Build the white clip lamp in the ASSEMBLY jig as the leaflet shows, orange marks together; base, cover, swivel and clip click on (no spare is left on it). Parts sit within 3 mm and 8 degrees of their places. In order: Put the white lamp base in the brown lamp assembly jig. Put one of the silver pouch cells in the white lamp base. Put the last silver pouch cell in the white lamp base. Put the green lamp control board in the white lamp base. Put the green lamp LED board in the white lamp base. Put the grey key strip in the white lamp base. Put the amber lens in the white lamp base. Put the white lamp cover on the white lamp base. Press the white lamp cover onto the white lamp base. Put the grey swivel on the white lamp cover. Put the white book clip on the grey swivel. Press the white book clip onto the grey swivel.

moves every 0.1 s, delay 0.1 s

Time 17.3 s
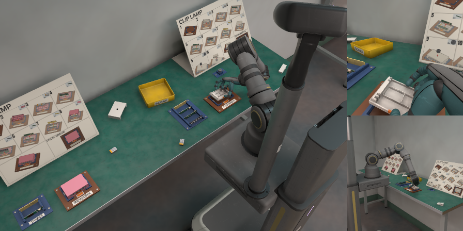C550 R551805537447574459438500578032t513510595i513570597m505538552e559711503

R501501496511502489500
R502505497508501491500
R501508498505500494500
R500509499
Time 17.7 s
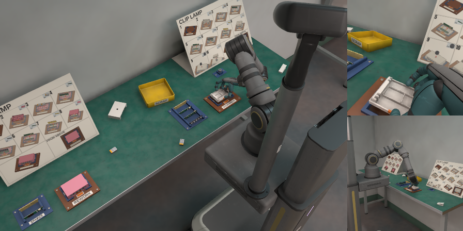C550 R552806536455584469440498580032t513510595i513570597m505538552e556707500

R500506500
hold
hold
R500500500
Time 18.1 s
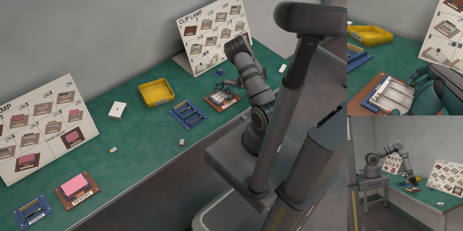C550 R552808536458586470439498579032t513510595i513570597m505538552e555708500

hold
hold
hold
R500502500t501509499i501489497
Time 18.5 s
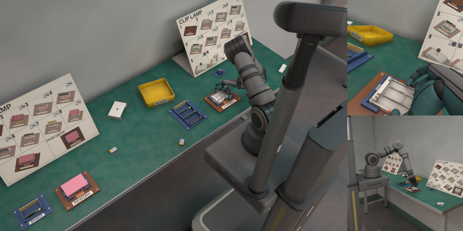C550 R552809536458586470439498579032t513509595i513570597m505538552e555708500

R500504500t501510499i501488497
R500507500
R500509500t500511499
R500510500
R499512499
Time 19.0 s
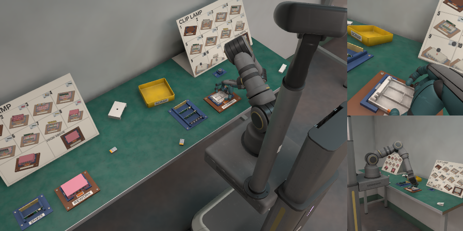C550 R552809536458586470439497579033t515509594i515570596m505538552e555709500

R499512499499501500500
hold
hold
R499506499
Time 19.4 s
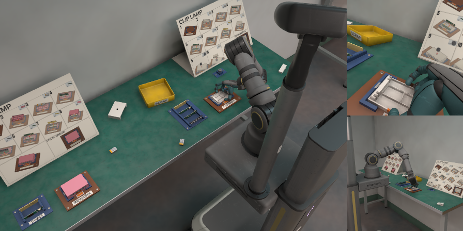C550 R552810536457585471439497579033t516509594i516570595m505538552e556709501

R499502499
R499499499
R499496499
R500496499
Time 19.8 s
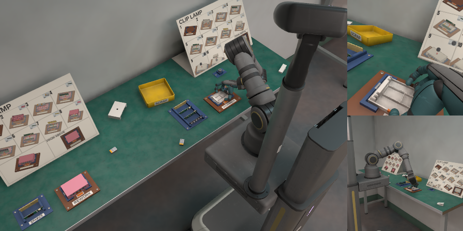C550 R552809536457585470439497580033t514509594i514570596m505538552e556709500

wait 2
Rt501508498i501490498
Rt500503500i500497500
Rt500499501i500500501
R500496501t500498502i500501502
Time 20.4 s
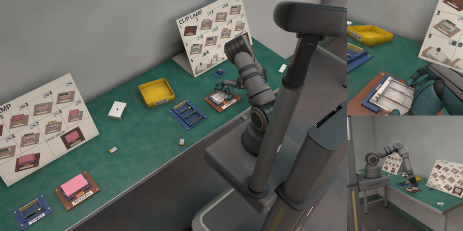C550 R552809536457585470440498580032t513509595i513571596m505538552e555708500

R500496501t499498503i500503503
R500496500t500495505i500507506m500499503
R500496500t501491508i500509507m500499506
R500496500i500507505m500498506
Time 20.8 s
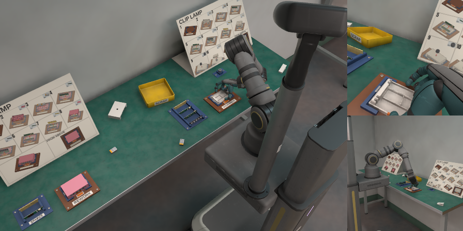C550 R552807536457585470440498580037t512507598i513574600m505538553e556707499

R500496500t501494503i500504502m500499506
R500494500t500497501m500500504e496497497
R500483500t499497500m500501503
R500473500
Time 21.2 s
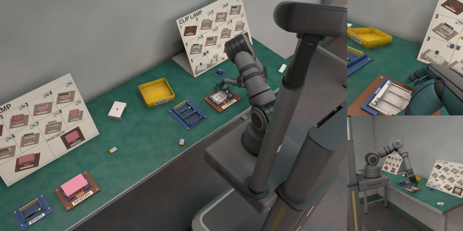C550 R552806536457585470440498580048t513498605i513582605m505536560e555706499

R500476500t500499500m500500501
hold
hold
hold
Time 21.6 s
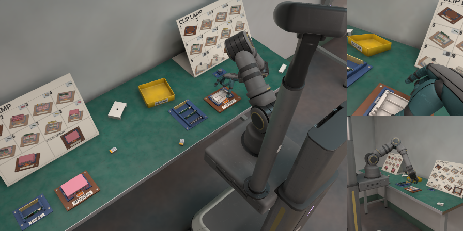C550 R552798536457585470440498580051t513496605i513582605m505537562e555700495

hold
Rt500499500i500501500
Rt500497500i500503500
Rt500495499i500505499
Rt500495499i500505499
Rt500496499
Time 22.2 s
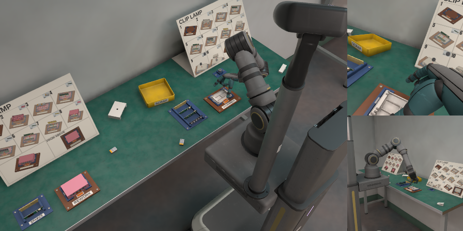C550 R552799536457585470440498580056t513493604i512586605m505536562e555700496

hold
hold
hold
R486501482498493502500t500502501i500497501
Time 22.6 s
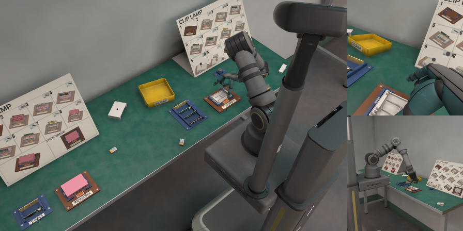C550 R552799536457585470440498580060t513490603i512589604m505536562e555701496

R471503464496486505500t500508501i500492501
R460505451494481506500t500511501i500489501
R458505449493480506500t500512501i500488501e483502492
R459505449492480506500i500488500e481503491
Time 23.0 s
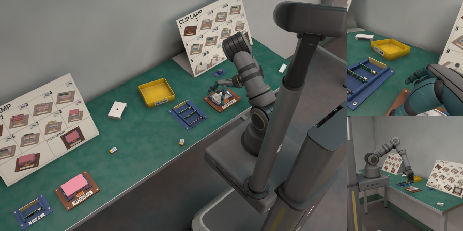C550 R544799525458582461430498571052t513495604i512581605m505536562e552700494

R458506448491479506500t500506499i500488500
R458506449491480505500t500503498i500490500
R458505449491480504500t500507499i500495500
R458505449491480504500t500510500i500496500
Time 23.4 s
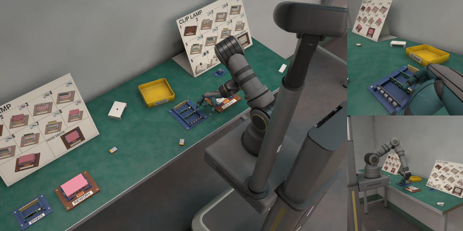C550 R527802504466574441413499549033t513505605i512566605m505536562e545701491

R458505449491480503500t500501500i500497500
R457505449490480503500t500506500i501490499m500500499e476509485
R460505452491481502500t500503500i500499500m500500501e476510484
R473503467494487501500t500504500
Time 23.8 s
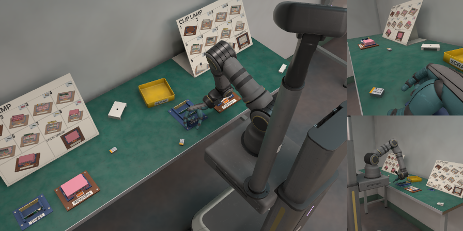C550 R513803484480565426403500526023t513512605i513559605m505536562e538703486

R487501484497494501500t500503500m500500501
hold
hold
R501500501
